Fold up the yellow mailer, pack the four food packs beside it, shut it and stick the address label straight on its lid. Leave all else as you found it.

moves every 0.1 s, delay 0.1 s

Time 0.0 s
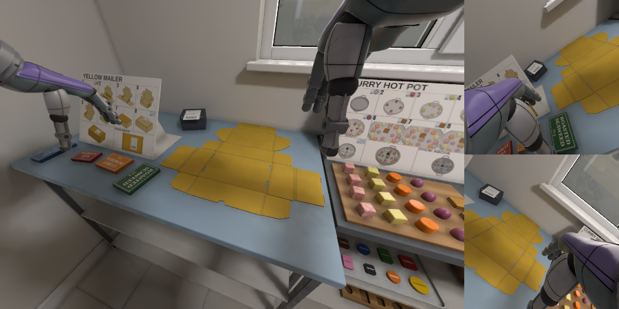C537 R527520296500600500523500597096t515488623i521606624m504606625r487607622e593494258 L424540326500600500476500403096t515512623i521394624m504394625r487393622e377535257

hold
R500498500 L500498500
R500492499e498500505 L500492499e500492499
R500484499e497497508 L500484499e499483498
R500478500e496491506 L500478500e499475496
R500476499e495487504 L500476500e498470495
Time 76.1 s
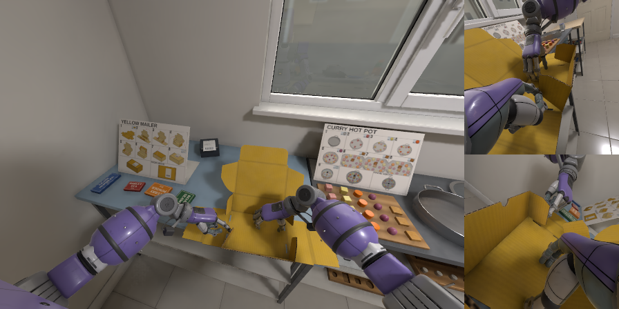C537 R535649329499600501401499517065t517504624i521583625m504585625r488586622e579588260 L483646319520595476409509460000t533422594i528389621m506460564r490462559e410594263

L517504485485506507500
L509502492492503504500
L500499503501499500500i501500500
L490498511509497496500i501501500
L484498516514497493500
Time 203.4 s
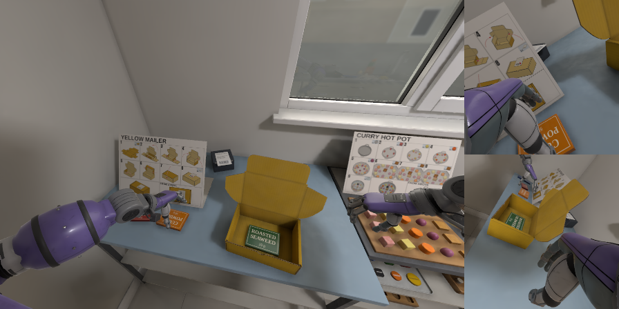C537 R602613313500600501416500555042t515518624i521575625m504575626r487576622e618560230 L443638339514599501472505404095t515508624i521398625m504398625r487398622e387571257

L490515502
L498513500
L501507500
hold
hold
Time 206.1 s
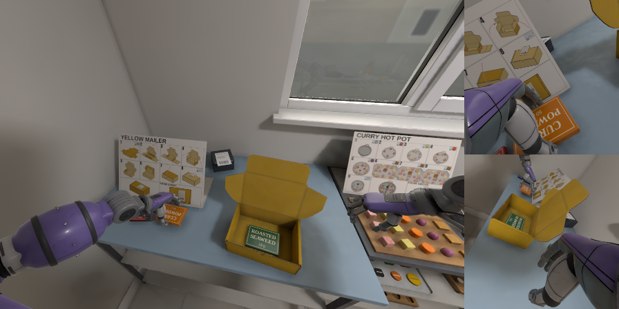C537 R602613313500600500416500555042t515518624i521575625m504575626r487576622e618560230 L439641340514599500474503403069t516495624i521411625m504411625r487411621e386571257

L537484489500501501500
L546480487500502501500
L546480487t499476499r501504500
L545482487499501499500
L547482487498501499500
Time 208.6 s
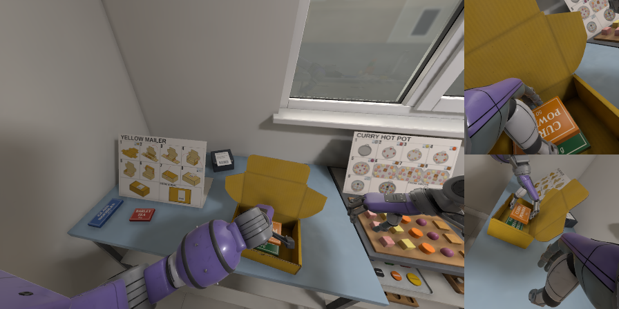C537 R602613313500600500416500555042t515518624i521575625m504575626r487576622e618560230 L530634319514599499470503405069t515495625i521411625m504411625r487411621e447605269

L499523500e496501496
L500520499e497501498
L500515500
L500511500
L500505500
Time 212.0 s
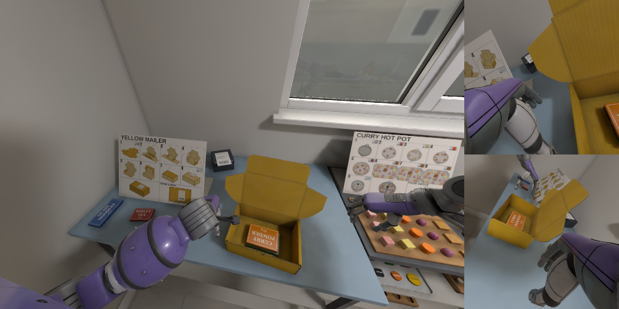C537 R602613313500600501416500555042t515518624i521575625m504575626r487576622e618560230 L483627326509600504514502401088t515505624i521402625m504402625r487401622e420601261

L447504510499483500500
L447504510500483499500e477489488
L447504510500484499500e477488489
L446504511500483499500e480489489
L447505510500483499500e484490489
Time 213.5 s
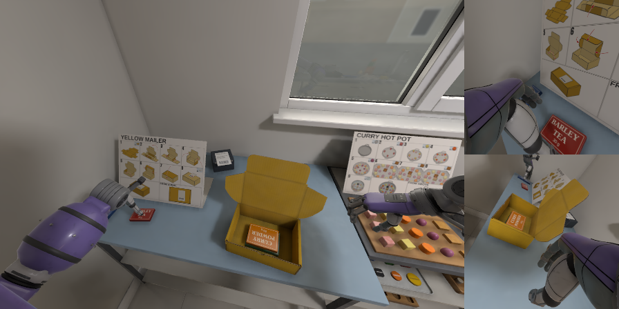C537 R602613313500600501416500555042t515518624i521575625m504575626r487576622e618560230 L396634343509599513588498452088t515505624i521402625m504402625r487401622e398588250

L450506509500485503500e500496516
L448505510500485504500
L456505509500488504500
L467507506500491503500
L480510504500494503500
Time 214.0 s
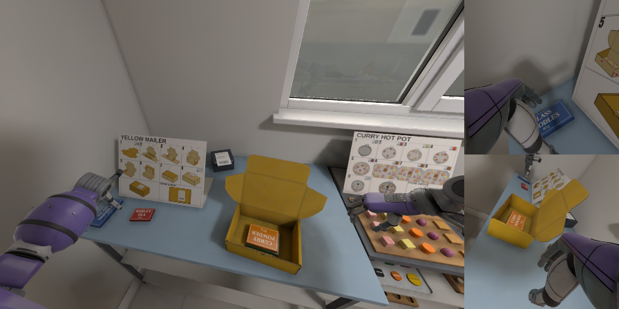C537 R602613313500600501416500555042t515518624i521575625m504575626r487576622e618560230 L369637348502599515597502477088t515505624i521402625m504402625r487401622e398586259

L492514502
L499513501
hold
L500501500
hold
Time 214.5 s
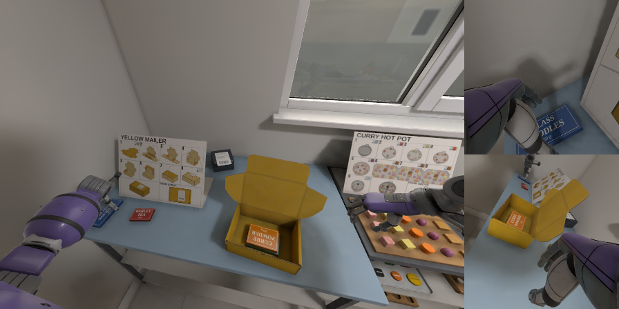C537 R602613313500600500416500555042t515518624i521575625m504575626r487576622e618560230 L364643349499599515598504482088t515505624i521402625m504402625r487401622e400586262

hold
L499507501t500495500i500505500m500505500r500505500
L498515502
L499517501i500505500m500505500r500505500
L500514500t500496500i500505500m500505500r500505500
L500508500t500496500i500505500m500505500r500505500
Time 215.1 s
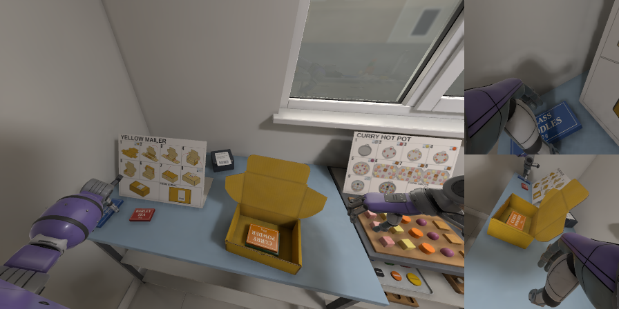C537 R602613313500600500416500555042t515518624i521575625m504575626r487576622e618560230 L363648349499599515598504482078t515500625i521407625m504407625r487406621e402587264

Lt500495500i500505500m500505500r500505500
Li500505500m500505500r500505500
Lt500494500i500505500m500505500r500505500
Li500505500m500505500r500505500
Lt501493500i500505500m500505500r500505500
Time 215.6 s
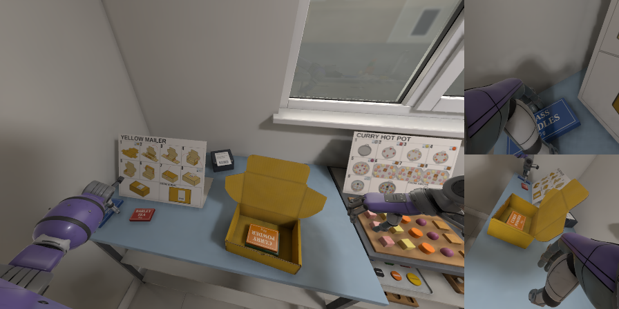C537 R602613313500600501416500555042t515518624i521575625m504575626r487576622e618560230 L363649349499599515598504482069t514499624i521415625m504415625r487414621e403588265

Lt500493500i500505500m500505500r500505500
Lt500493500i500505500m500505500r500505500
Lt500493500i500505500m500505500r500505500
Lt500493501i500505500m500505500r500505500
Lt500493501i500505500m500505500r500505500
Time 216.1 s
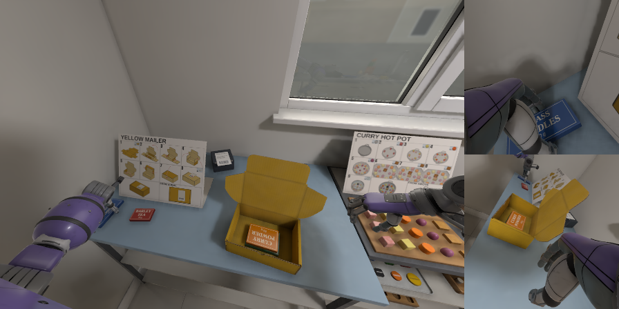C537 R602613313500600501416500555042t515518624i521575625m504575626r487576622e618560230 L363649349499599515598504482057t515494624i521422625m504422625r488422621e403588265

Lt500493500i500505500m500505500r500505500
Lt500498500i500501500m500501500r500505500
L499501500t500489499i500504499m500501499r500501500
L500494499t501480499i500508499m500503499r500502500
L500485499t501474497i500511497m500505498r500503499
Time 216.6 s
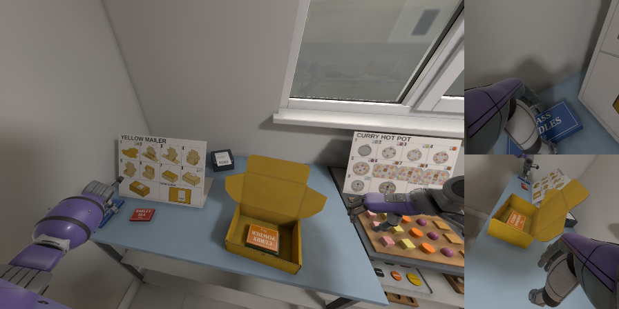C537 R602613313500600500416500555042t515518624i521575625m504575626r487576622e618560230 L363649349499599515598504482051t515492624i521426625m504426625r487426622e403588264

L499479500t501477498
L500480500t500476497i500515497m500508498
L500488500i500514498
hold
L500500500
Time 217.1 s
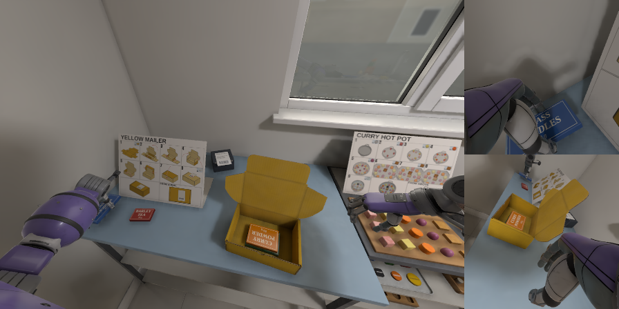C537 R602613313500600501416500555042t515518624i521575625m504575626r487576622e618560230 L363641349498599515598504482050t516491624i521426625m504426625r487426622e400586263

hold
L504499500499501500500
L522495497497506501500e497500493
L541492494495511501500e496502487
L551490492495514501500e497503487
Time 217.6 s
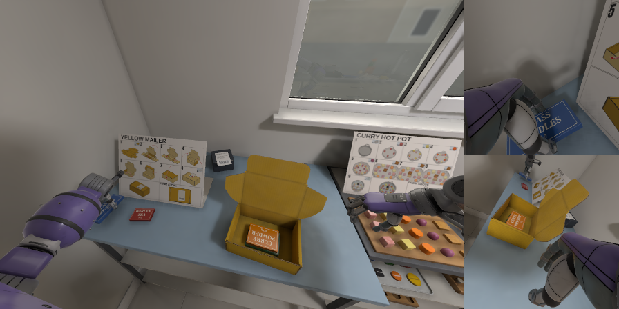C537 R602613313500600501416500555042t515518624i521575625m504575626r487576622e618560230 L369640348498599512597505476050t516491624i521426626m504426625r487426622e400586261

L553491492495515500500e499503489
L554490492495515500500e500503491
L552491492496515499500e500503494
L552491493497516499500e501503496
L553491492497516499500t499475497e503503498
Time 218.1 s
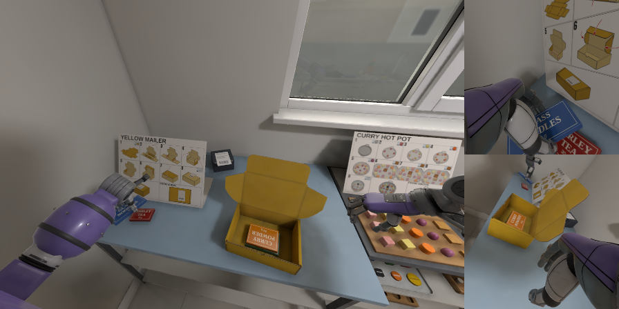C537 R602613313500600500416500555042t515518624i521575625m504575626r487576622e618560230 L398634344500600505586503450050t516491624i521426626m504426625r487426622e399588256

L552491492498515499500e504504500
L552491492498515498500e505505502
L552491491498515498500e507505503
L554491491499515498500e510506505
L552492492500515499500e511507506
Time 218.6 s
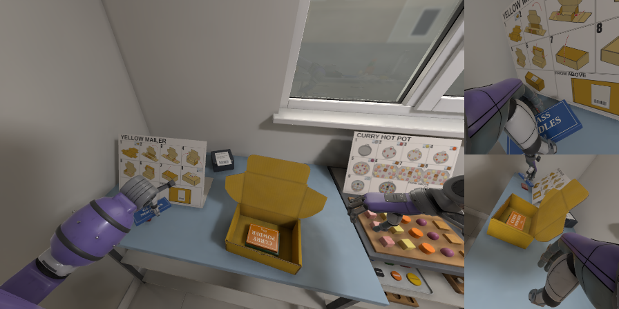C537 R602613313500600501416500555042t515518624i521575625m504575626r487576622e618561230 L426630339502600502569500428050t515491625i521427626m504426625r487426622e402590256

L553493491500515499500e513508508
L552493491500515498500
L552493491499515498500
L552494491500515499500
L552495491501515499500
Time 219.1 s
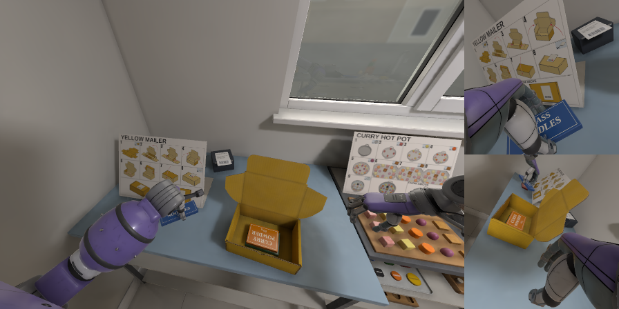C537 R602613313500600500416500555042t515518624i521575625m504575626r487576622e618560230 L452626335504600501548499412050t515491625i521427626m504426625r487426622e409595260

L552495491501515499500
L552496490500515499500e523508513
L553497490500515498500e524507513
L553498490501515498500e526507511
L551499491501515498500e526506509
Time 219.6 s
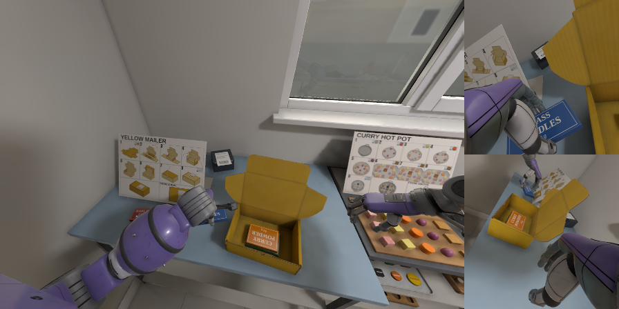C537 R602613313500600500416500555042t515518624i521575625m504575626r487576622e618560230 L483624329506600501519500402050t515491625i521427626m504426625r487426622e422599266

L553500490501515498500e527505509
L553501490501516497500
L553503490501516497500
L551505490501516497500
L550505490502516496500
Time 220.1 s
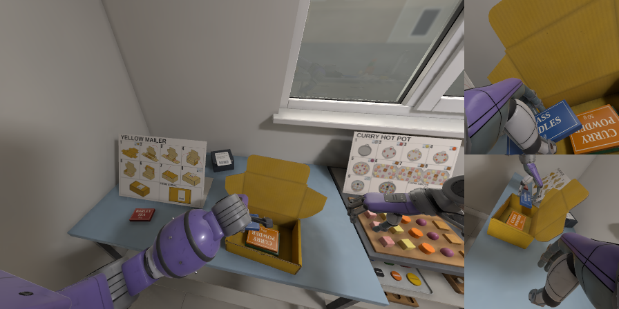C537 R602613313500600500416500555042t515518624i521575625m504575626r487576622e618560230 L512625324509600501490501400050t515491625i521427626m504426625r487426622e437602271

L544506492501515496500e518500505
L535506494501512497500e514499506
L520503496501507497500
hold
L500500500
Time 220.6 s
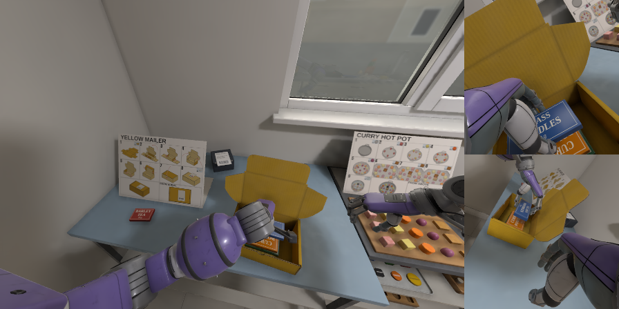C537 R602613313500600500416500555042t515518624i521575625m504575626r487576622e618560230 L530627320514599500470505405050t515491625i521427626m504426625r487426622e447603273

Li499513497m501506499r501503499
L499502501
L500513500
L500525500
L500528499
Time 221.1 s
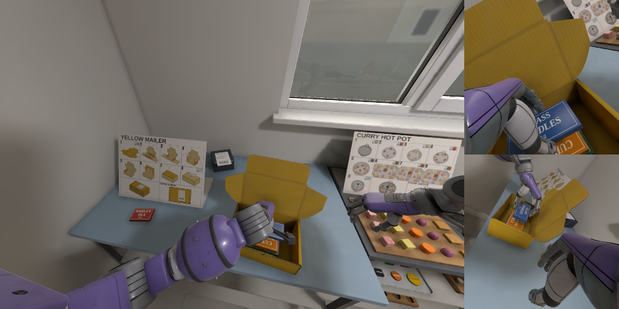C537 R602613313500600501416500555042t515518624i521575625m504575626r487576622e618560230 L530631320515599500470505405050t514491624i520427626m505426625r488426621e446603272

L500525499
L500518500500500500500
L500513500
L500506500
hold
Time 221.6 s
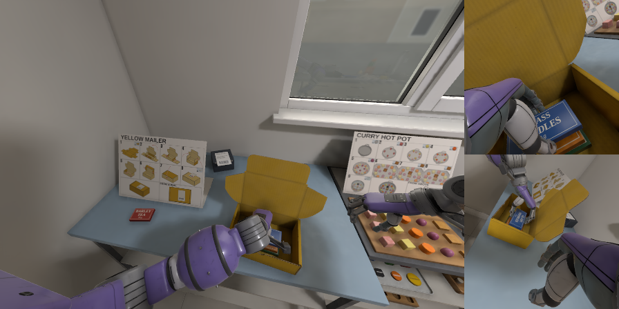C537 R602613313500600501416500555042t515518624i521575625m504575626r487576622e618560230 L530641320515599500470504405050t514491624i520427626m505426625r488426621e445605269

L500500500
hold
Lt500481498i500510498m500505499r500502500
Lt500494500i500503500m500502500r500501500
Lt500501500i500499500m500499500r500499500
Lt500501500i500499500m500499500r500499500
Lt500501500i500498500m500498500r500498500
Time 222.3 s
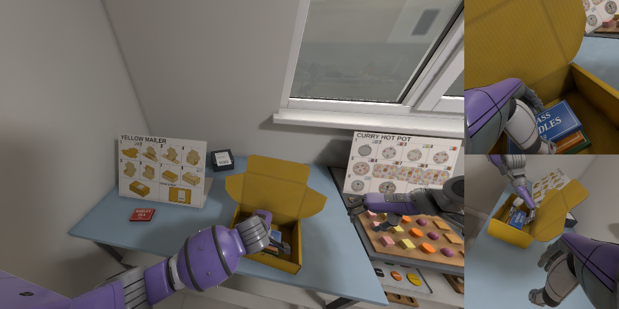C537 R602613313500600500416500555042t515518624i521575625m504575626r487576622e618560230 L530642320515599500470505405053t515493625i521425626m504425626r488425622e445605269

Lt500502500i500498500m500497500r500497500
Lt500505500i500493500m500493500r500493500
Lt500508500i500486500m500486500r500486500
Lt500511500i500483500m500484500r500483500
Lt500506500
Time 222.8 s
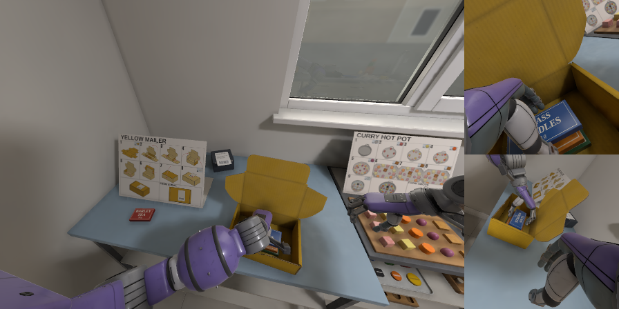C537 R602613313500600501416500555042t515518624i521575625m504575626r487576622e618560230 L530642320515599500470505405066t515498625i521417626m504417626r488417622e445605269

Lt500501500
Lt500497500
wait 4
L500498500
L500489500
L498478500
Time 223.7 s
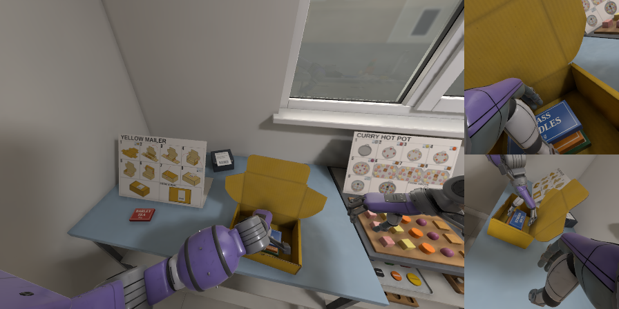C537 R602613313500600500416500555042t515518624i521575625m504575626r487576622e618560230 L530641320515599500470505405081t515501625i521405626m504406626r488405622e445605269

L493467498e496495510
L485463498501499501500e490493510
L469474503502498501500e477494505
L454490509502497501500e462493498
L447501511501497502500
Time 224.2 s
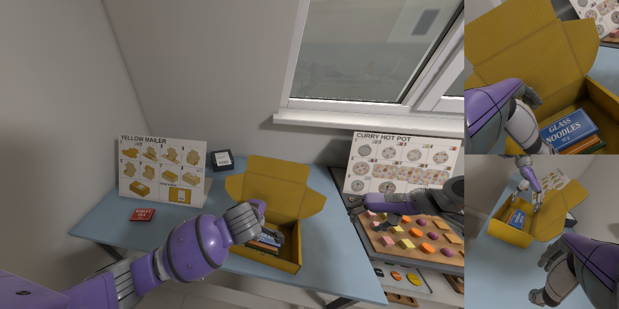C537 R602613313500600500416500555042t515518624i521575625m504575626r487576622e617560230 L520626321514599503472507404081t515501625i521405626m504405626r488405622e440602272

L446501512500496502500
L446502512500496501500
L447502512500495501500
L447502512499495501500
L446503512499496501500e458476491
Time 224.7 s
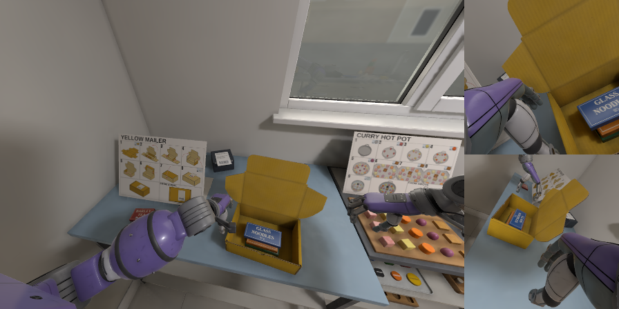C537 R602613313500600501416500555042t515518624i521575625m504575626r487576622e618560230 L491627327512599504479507402081t515501625i521405626m504405626r488405622e417596267

L446504511499496501500e459472490
L447504511499496500500e462471489
L447505511500497500500e465469488
L446506511500497500500
L447506511500497500500
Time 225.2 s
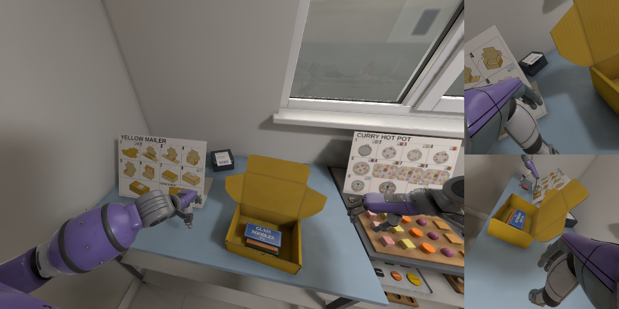C537 R602613313500600501416500555042t515518624i521575625m504575626r487576622e618560230 L462629333511599504486505401081t515501625i521405626m504405626r488405622e395581261

L447507510500497499500
L447507510500497499500
L446508511
L446509510500497499500
L447508510501497499500
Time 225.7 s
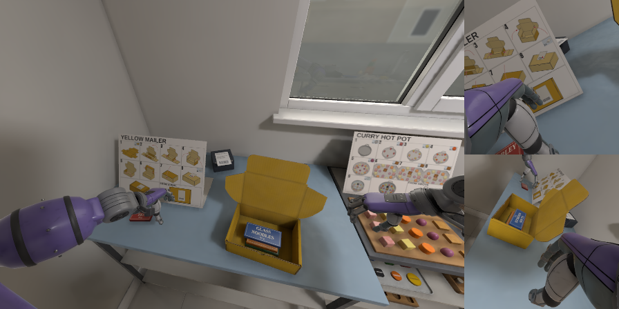C537 R602613313500600501416500555042t515518624i521575625m504575626r487576622e618560230 L433633339512599504490505401081t515501625i521405626m504405626r488405622e382563256

L447509510500496499500
L449509510499495499500
L458509508499495500500
L469509507499496500500
L485513503
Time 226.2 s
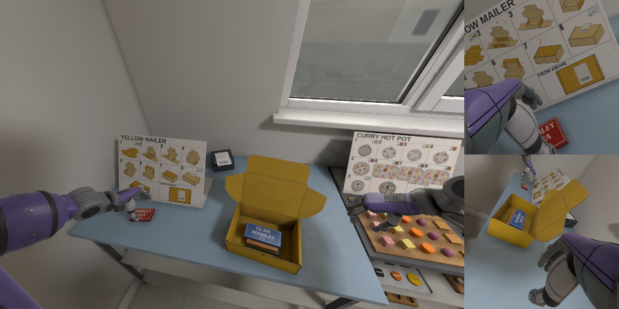C537 R602613313500600501416500555042t515518624i521575625m504575626r487576622e618560230 L407638344514599504498505400081t515501625i521405626m504405626r488405622e379552258

L495516501
L499511500
hold
hold
L501501500
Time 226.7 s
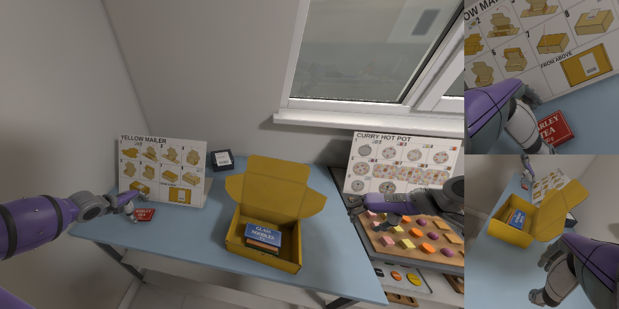C537 R602613313500600501416500555042t515518624i521575625m504575626r487576622e618560230 L405642345514599504499504400081t515501625i521405626m504405626r488405622e380556258

hold
L500501500t500498500i500501500m500502500r500503500
L500507501t500496500i500503500m500504500r500505500
L501514501m500504500r500505500
L501516501t500497500i500503500m500505500r500505500
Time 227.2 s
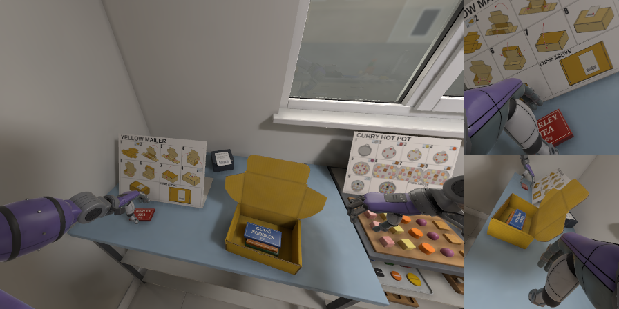C537 R602613313500600501416500555042t515518624i521575625m504575626r487576622e618560230 L405645345514599504499504400076t515499625i521407626m504408626r488408622e381557258

L500514500t500497500i500503500m500505500r500505500
L500508500t500497500m500505500r500505500
L501503500t500497500i500503500m500505500r500505500
Lt500496500i500503500m500505500r500505500
L500502500t501496500m500505500r500505500
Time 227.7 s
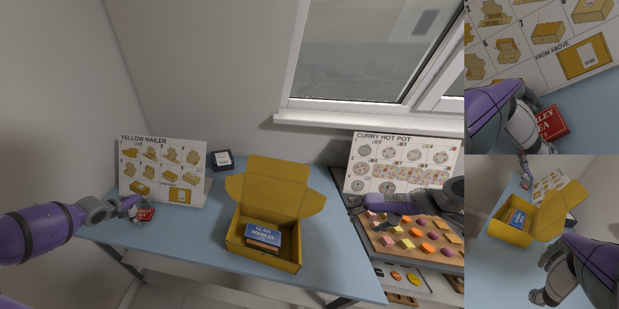C537 R602613313500600501416500555042t515518624i521575625m504575626r487576622e618560230 L405649345514599504499504400068t514497624i520411626m504416626r488416622e382562259

Lt501495500i501503500m500505500r500505500
Li501503500m500505500r500505500
Lt500495500i500503500m500505500r500505500
Lt500494500i500504500m499506500r500505500
Li500504500m499506500r500505500
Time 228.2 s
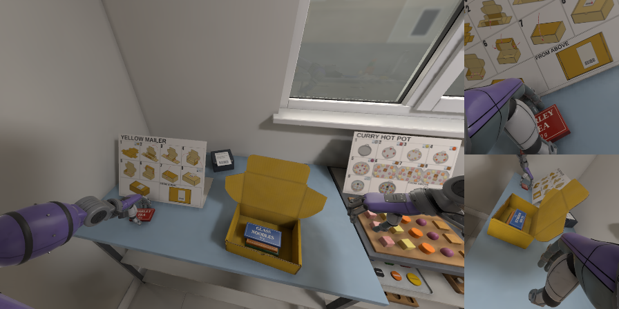C537 R602613313500600501416500555042t515518624i521575625m504575626r487576622e618560230 L405649345514599504499504400060t515494624i521416626m505423626r488423622e383562258

Lt500494500i500504500m500506500r500505500
Lt500499500i500504499m500501499r499500500
L500501499i500505499r500499500
L500494499i500505500
L500485499i500505500
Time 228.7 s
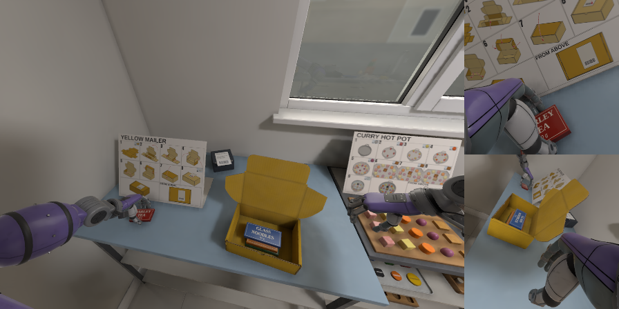C537 R602613313500600500416500555042t515518624i521575625m504575626r487576622e618560230 L405649345514599504499504400054t515493624i521423625m504425625r487425622e383562258

L500479501i500504500m501500500
L500481500t500497500i499500500
L500488500t501488500i500504500m500502500r500502500
Lt501479499i500508499m500505499r500503499
L500499500t501476497i500512497m500507498
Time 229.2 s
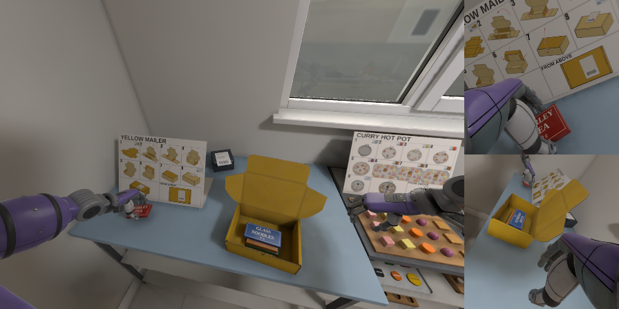C537 R602613313500600501416500555042t515518624i521575625m504575626r487576622e618560230 L405641345514599504499504400051t515491624i521425626m504425625r488425622e380555258

Li500513497r500504499
L504499499t501476496i500514497m500508498
L523495495501501500500r500503500
L542490491502503501500
L552487488502503501500t500476497
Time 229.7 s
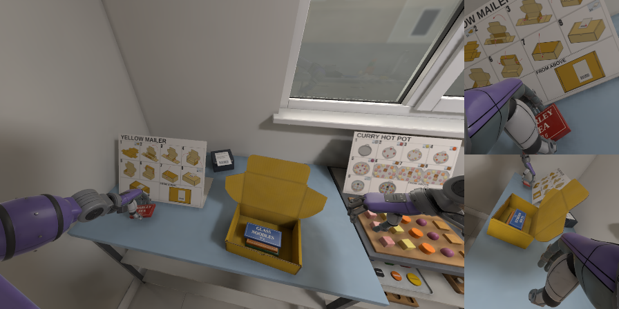C537 R602613313500600500416500555042t515518624i521575625m504575626r487576622e618560230 L412639343514599505498505400050t516490624i521425625m504426625r487426622e380555257

L554487488501502501500e505518494
L552487489501501501500e508522498
L552487489501501500500
L554488488
L554488489500502500500
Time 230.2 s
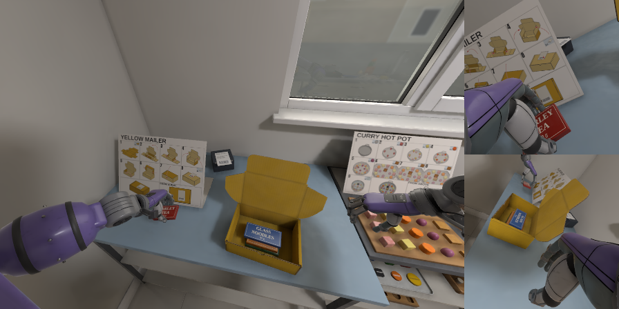C537 R602613313500600500416500555042t515518624i521575625m504575626r487576622e618560230 L440632337512599507495508400050t515490624i521425625m504426625r487426622e383566254

L554489490
L553490490500503500500
L554491490499504499500
L553492490499504500500
L554493490499505500500e536525518
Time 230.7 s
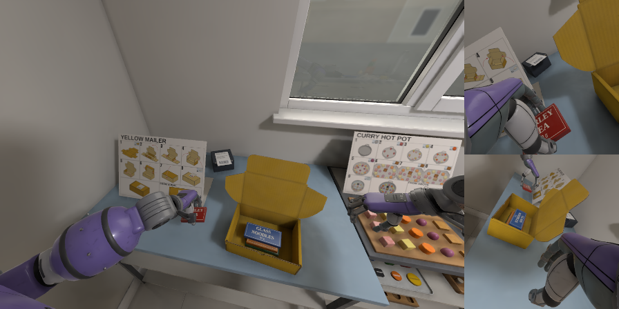C537 R602613313500600500416500555042t515518624i521575625m504575626r487576622e618560230 L469627332513599506490507401050t515490624i521425625m504426625r487426622e397584259

L554494491499505500500e538522518
L554495491499506499500e541521517
L555497490499506499500e543519516
L554499490499506500500e543515514
L555500490499507500500e545512512
